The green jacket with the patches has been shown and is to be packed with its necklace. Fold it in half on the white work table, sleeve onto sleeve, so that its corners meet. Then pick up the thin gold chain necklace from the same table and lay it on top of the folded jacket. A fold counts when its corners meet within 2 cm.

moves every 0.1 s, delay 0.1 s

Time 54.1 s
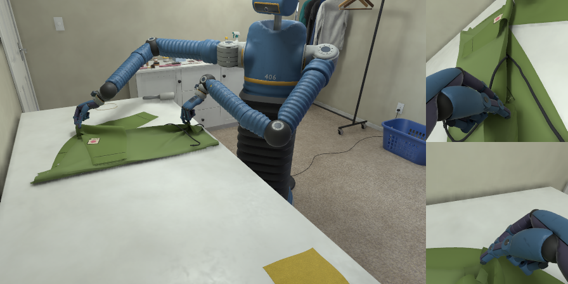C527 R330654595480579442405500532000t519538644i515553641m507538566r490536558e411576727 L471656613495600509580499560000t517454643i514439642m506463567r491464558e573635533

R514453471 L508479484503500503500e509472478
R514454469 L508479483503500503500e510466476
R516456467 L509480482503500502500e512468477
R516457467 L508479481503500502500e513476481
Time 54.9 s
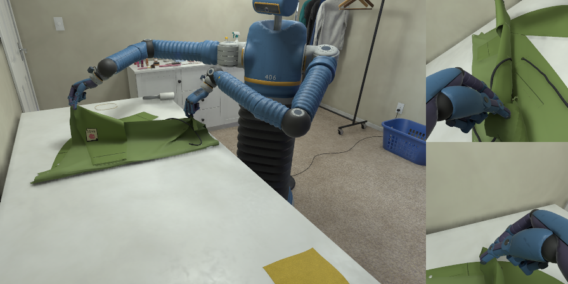C527 R343619569480579442405499532000t519539644i515553641m507538566r490536558e404577713 L476641599488598517581500559000t517454643i514439642m506463567r491464558e586613514

R518466460 L508484478504500502500e521480485
R518467459t500539489i507463479 L508484477503500503500e522493489
R519469458t499531492i505468484m500499499r500501499 L508485476503500503500e523500491
R519470458t498523496i504475490m500500498r500501498 L508486476503500503500e523501492
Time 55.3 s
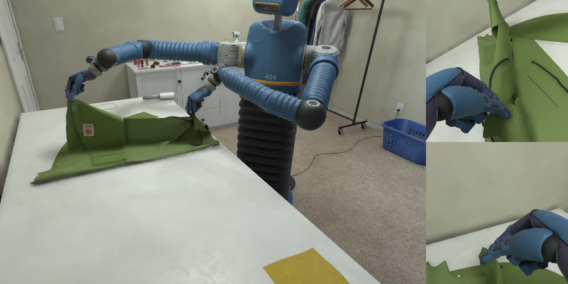C527 R350605552480579441405500532000t519538644i515553641m507538566r490536558e399575698 L479635590484596522581500559000t517454643i514439642m506463567r491464558e596603507

R518474461t497518497i503480492r500501499 L507488478503500502500e521501493
R516479466t497520497m500500499 L507490481503500502500e518502495
R513484472t498523496i504478490m500499500r500500501 L505492485502500502500e514502496
R509488480t498522497i504479491 L504494490501500502500
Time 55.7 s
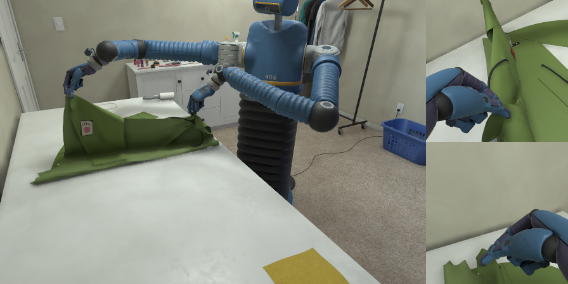C527 R357595536480579442405500532000t519536644i514551641m507538565r490537556e396572681 L481630580481595526581500559000t517454643i514439642m506463567r491464558e606603504

R501495497t497520497i502480491r500499501 L501498498
R494503513t497521497 L498501507500500500500
R488512527t500524496i504478489 L495505515499500499500
R484518535t500523496i504479490 L494508518498500499500
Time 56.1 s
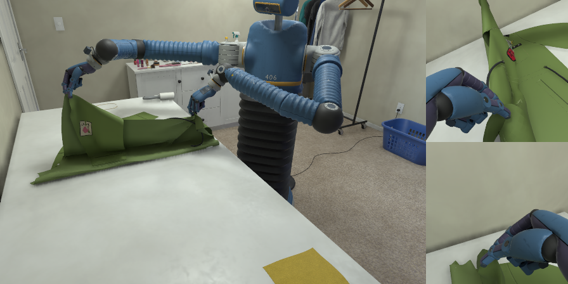C527 R357594533480579442405500532000t517535644i514551642m506537565r490536557e396572679 L481630579480594527581500559000t517454643i514439642m506463567r491464558e608604503

R481523539t500524496i504478489 L493511520497500498500
R481526539t500523496i504479490 L493512521497501498500
R482529539t499526496i502476488 L493513520498501499500
R482531539t498526496i499477488 L493515519498500499500e478504510
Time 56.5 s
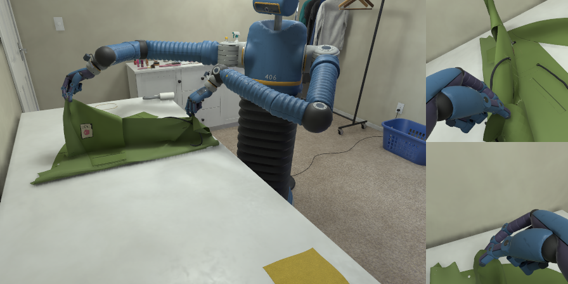C527 R349604548480578441405500532000t519535644i520551642m506537565r490536557e398575693 L478635586482596524581500559000t517454643i514439642m506463567r491464558e599605506

R482533537t502527496i505476488 L493515519498500499500
R483534536t502526496 L494516519497501499500
R484536534t501522497i504479491 L494517519498501498500
R484537533t501524496i504477489 L494518517498500498500e480519515
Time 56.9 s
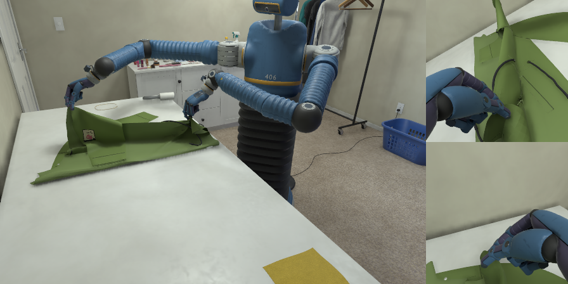C527 R341619563480579441405500532000t515535644i514551642m506537565r490536557e402576707 L475642594484596521581501558000t517454643i514439642m506463567r491464558e591607510

R485539532t501523496i504478489 L494518516498500499500e482521516
R486540531t500527495i502475487e506503516 L494519516498501499500
R487540528t498523497i495481491e504503512 L495519515497501499500
R487542528t500528496i497477488e503503508 L495520514497500499500e486522517
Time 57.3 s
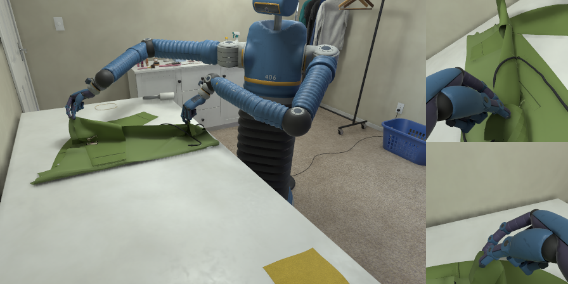C527 R334636576480578441405500532000t518534644i522550642m506537565r490536557e405576716 L471650601487597519582500557000t517454643i514439642m506463567r491464558e584614515

R488540525t503527496i503477488 L495519513498500499500e490534521
R490540523t502523497i504479490 L496519512499500499500e494541523
R492535519 L497517510498500499500e495538521
R494528516m501500501 L498513508e495525516
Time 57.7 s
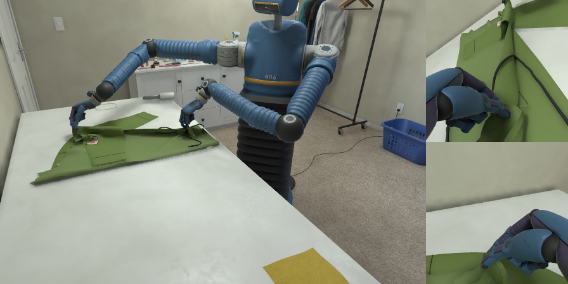C527 R329655587480578441405500532000t514535644i514551642m506537565r490536557e407577720 L469660606489598516582500557000t517454643i514439642m506463567r491464558e581626523

R496521512 L499510506
R497514508t503528495i505475487 L499506504499501500500
R499506504t503533493i506471484 L500503503
R500501502t503538492i506468481
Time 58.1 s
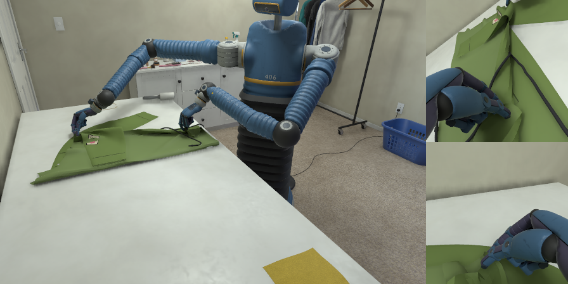C527 R326665592480578441405500532000t515534644i514551642m507537565r490536557e407577719 L468664608490598514582501557000t517454643i514439642m506463567r491464558e580632527

Rt503543490i507464478
Rt504547487i508461474
Rt504549485i508459472
Rt504549486
hold
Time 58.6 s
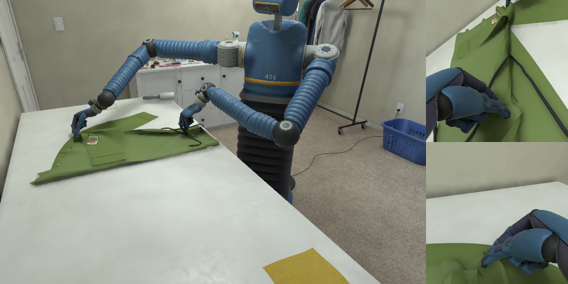C527 R326666592480579441405500532000t515537644i514552642m507537565r490536557e407577719 L468664609490599514583501556000t517454643i514439642m506463567r491464558e579632527

L501498500
Rt504547485
hold
hold
Ri508458473 Li508548474
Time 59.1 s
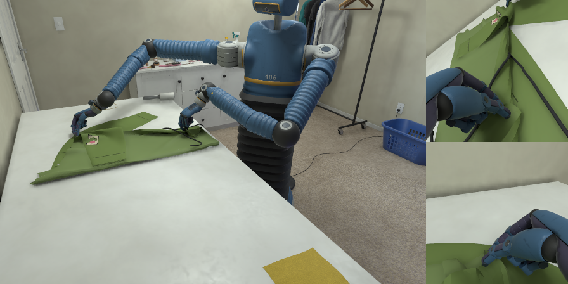C527 R326666592480579441405500532000t515538643i514553642m507537565r490536557e407577719 L468664608490599514583501556000t517454643i514439642m506463567r491464558e579632527

Rt503539490i507463477m500499502r500499501 Lt502470491i507544478m501501500r500501501
Rt501513499i503484491m500498506r501498506 Lt500495500i504524491m501503504r501502506
Rt500485502i501509499m500497511r501496509 Lt498521502i501502499m500503510r501504509
Rt499477501i500516500m500498512r500498507 Lt497526501i500493500m500501506r500502507
Rt498476499i500519501m500499509r500499507 L502499501t497525499i499490500m500500504r500501507
Rt498487499i500510501m500501506 Lt497519498i499491501m500500503r500501505
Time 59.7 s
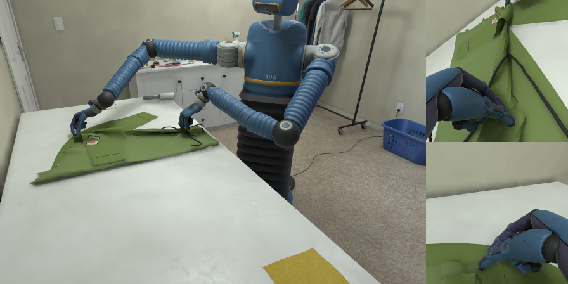C527 R326666592480579441405500532007t517525645i515560641m506534574r491532566e407577719 L467664608490599514583501556004t517472645i515440642m506466574r491468566e579632527

Rt498497499i500502500m501500503 Lt498506499i500497500r500501503
Rm501501503 Lt498500500i500501500m501500503
R502493499i500499500 L500499503501500501500t499493500i501507498m501499504r500500499
R502487498t498499500i500499500m500500502 L499500506503500502500t500484501i502515496m501499501r500500496
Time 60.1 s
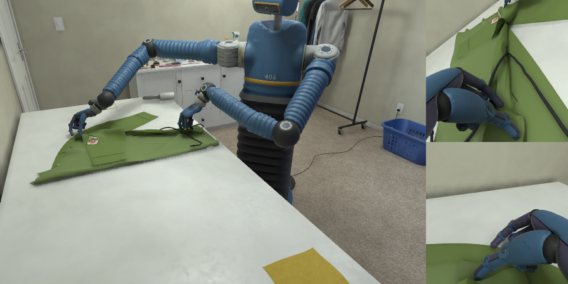C527 R326666592480579441405500532023t516515644i515570642m507534579r491532570e407577719 L468664609490599514583500556020t516485644i515433642m506467576r491469571e579632527

R504479493 L498500510505500503500t500477500i502520493m500499497
R506472485500499500500 L498499513506500504500t499485500i501512497m500500496r500500496
R509470472500498500500 L497498516507500505500t498494499i500503500m500500496r500499496
R512472460500496500500 L496499517508499505500t498499499i499500502m501500496
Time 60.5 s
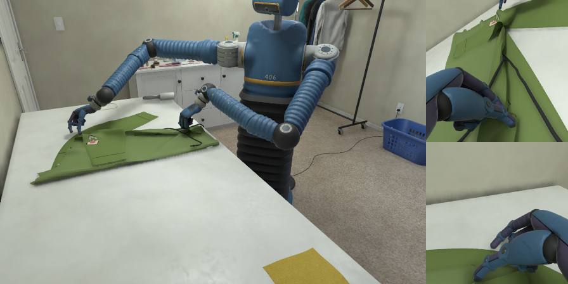C527 R327659589480578441405500531023t516514644i515569642m506534579r491532570e407577720 L466665613486597520583500556000t517468645i516450637m506465574r491469566e580636528

R514478451499495500500 L496499518509500506500t498500500i499500502r500499497
R515483448499496501500 L496499519509500506500t498500500m500500496r500499497e502518511
R516489446499496501500 L496499518509500506500t498506500i499493503m500502509r500501507e502516511
R516493446499496500500 L496499517508500505500t498510500i499490502r500501507
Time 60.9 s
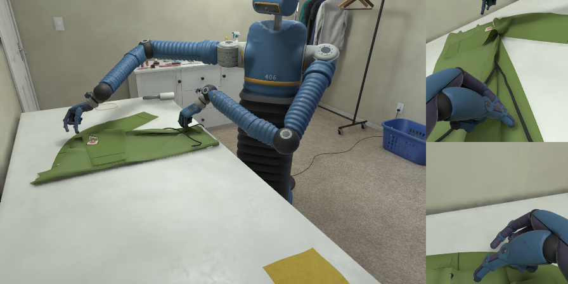C527 R333650570484578440403500526023t516514644i515569642m506534579r491532570e403577709 L464665620479592531582500557000t517469645i516449640m507464571r491467562e582644532

R516499448499496500500 L497494514506500504500t499511499i500489501r500501507
R516503451499495500500 L497486512t498509500i500492500m500500503
R513506457499495501500 L499475507t498505500m500499502
R511509465499496501500 L501466501t498503500e486485498
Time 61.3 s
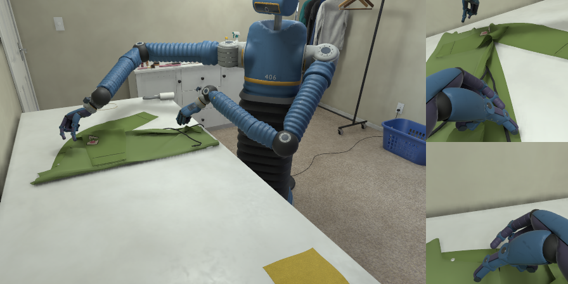C527 R339650547488577438402500520023t516514644i515569642m506534579r491532570e398579692 L461662627474588539582499557014t517480645i515436642m506467578r491469570e582648536

R508512476499497500500 L504464494e491482493
R506512486499497500500 L507466489e495478487
R503507495e499500490 L507473488e498472482
R502502499 L506482490e499473483
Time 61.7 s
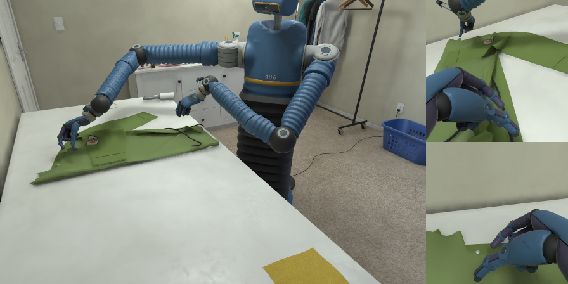C527 R342656536491577437401500514023t516514644i515569642m506534579r491532570e396581682 L462649625474588539582499557016t516482645i515434642m506467579r491469570e579641533

R501497500500499500500 L504490493e500482489
hold
hold
hold
